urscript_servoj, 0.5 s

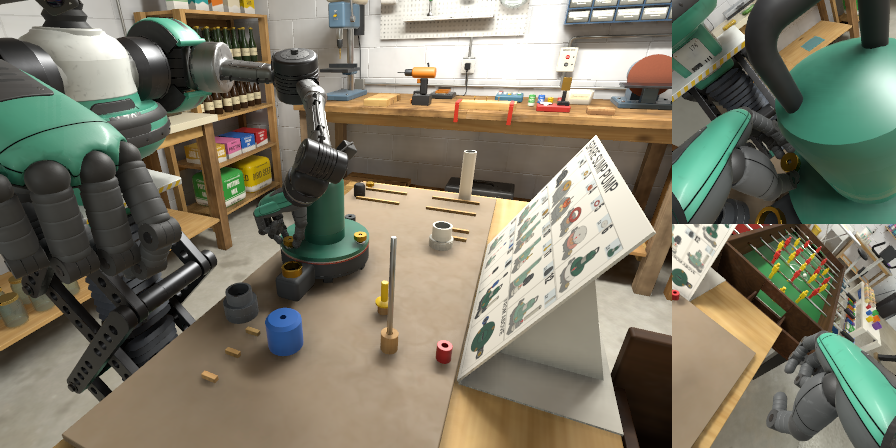R joints 86 73 -62 100 78 -75 22, 536 -360 1124, 0 1 -100, 100 7 0, 14, tips 18 26 107, 17 68 108, 7 43 74, -10 41 66, -22 39 60. L joints 92 14 -106 75 119 -106 -126, 392 70 912, -6 17 -98, 98 -16 -8, 21, tips 14 -28 125, 24 -63 126, 6 -64 126, -10 -40 66, -21 -39 59. Torso joints 290. Base. Camera 753 -484 1254, -38 82 -43, 91 41 -3
servoj([1.5006, 1.2790, -1.0852, 1.7445, 1.3571, -1.3127, 0.3785]) # right
rq_move(218) # right
set_thumb([0.018, 0.026, 0.107]) # right
set_index([0.017, 0.068, 0.108]) # right
set_middle([0.007, 0.043, 0.074]) # right
set_ring([-0.010, 0.041, 0.066]) # right
set_little([-0.022, 0.039, 0.060]) # right
servoj([1.5987, 0.2479, -1.8506, 1.3016, 2.0762, -1.8532, -2.2063]) # left
rq_move(200) # left
set_thumb([0.014, -0.028, 0.125]) # left
set_index([0.024, -0.063, 0.126]) # left
set_middle([0.006, -0.064, 0.126]) # left
set_ring([-0.010, -0.040, 0.066]) # left
set_little([-0.021, -0.039, 0.059]) # left
set_torso([0.290])
set_base([0.000, 0.000, 0.0000])

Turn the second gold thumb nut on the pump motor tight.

servoj([1.4964, 1.2793, -1.0878, 1.7455, 1.3551, -1.3082, 0.3799]) # right
rq_move(217) # right
set_index([0.018, 0.067, 0.108]) # right
set_ring([-0.010, 0.040, 0.066]) # right
servoj([1.6232, 0.1947, -1.8911, 1.3601, 1.9560, -1.9060, -2.4198]) # left
rq_move(251) # left
set_thumb([0.017, -0.052, 0.117]) # left
set_index([0.022, -0.052, 0.122]) # left
set_middle([0.006, -0.054, 0.121]) # left
set_ring([-0.010, -0.040, 0.063]) # left
set_little([-0.021, -0.039, 0.057]) # left
set_torso([0.292])
set_base([0.000, 0.000, 0.0001])
